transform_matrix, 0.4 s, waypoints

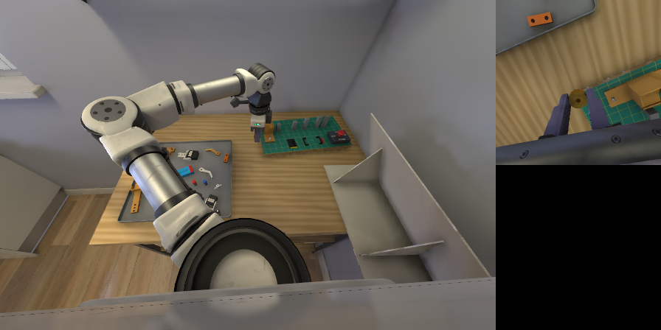R 710 -69 107, -1 0 -100, 99 -14 0, 25. Base. Head -3 54. Camera 243 -4 569, 58 -3 -81, -6 -100 0
matrix: 0.141 0.990 -0.006 0.710 0.990 -0.141 -0.004 -0.069 -0.005 -0.005 -1.000 0.107; gripper: 0.025
base: 0.000 0.000 0.000
head: -0.058 0.949

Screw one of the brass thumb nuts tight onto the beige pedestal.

matrix: 0.184 0.983 -0.005 0.765 0.983 -0.184 -0.003 -0.133 -0.004 -0.004 -1.000 0.092; gripper: 0.022
